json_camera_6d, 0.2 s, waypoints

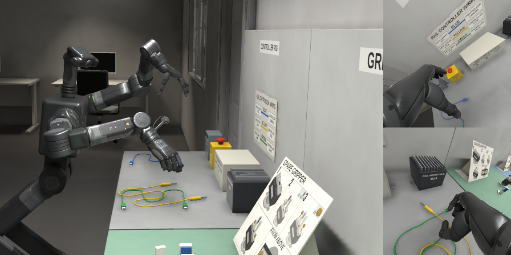R -65 168 2014, 24 92 32, 66 9 -75, 16, tips 17 24 106, 18 66 107, 7 44 74, -10 40 66, -22 39 59. L -83 -151 2432, -2 98 17, -100 -1 -8, 96, tips 15 12 123, 21 -106 124, 4 -106 125, -13 -107 122, -28 -104 102. Base. Camera 1484, 2 -98 -17
{"right": {"position": [-0.065, 0.168, 2.014], "rotation": [0.713, -0.390, 0.582, 0.660, 0.094, -0.745], "gripper": 0.016, "thumb": [0.017, 0.024, 0.106], "index": [0.018, 0.066, 0.107], "middle": [0.007, 0.044, 0.074], "ring": [-0.010, 0.040, 0.066], "little": [-0.022, 0.039, 0.059]}, "left": {"position": [-0.083, -0.151, 2.432], "rotation": [0.079, 0.174, -0.982, -0.997, -0.006, -0.081], "gripper": 0.096, "thumb": [0.015, 0.012, 0.123], "index": [0.021, -0.106, 0.124], "middle": [0.004, -0.106, 0.125], "ring": [-0.013, -0.107, 0.122], "little": [-0.028, -0.104, 0.102]}, "base": [0.000, 0.000, 0.000]}

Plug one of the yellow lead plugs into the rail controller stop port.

{"right": {"position": [-0.040, 0.209, 2.011], "rotation": [0.780, -0.411, 0.471, 0.555, 0.106, -0.825], "gripper": 0.014, "thumb": [0.017, 0.026, 0.107], "index": [0.018, 0.067, 0.107], "middle": [0.007, 0.044, 0.074], "ring": [-0.010, 0.040, 0.066], "little": [-0.021, 0.039, 0.059]}, "left": {"position": [-0.082, -0.151, 2.433], "rotation": [0.079, 0.174, -0.982, -0.997, -0.006, -0.081], "gripper": 0.096, "thumb": [0.015, 0.012, 0.123], "index": [0.021, -0.106, 0.124], "middle": [0.004, -0.106, 0.125], "ring": [-0.013, -0.107, 0.122], "little": [-0.028, -0.104, 0.102]}, "base": [0.000, 0.000, 0.000]}
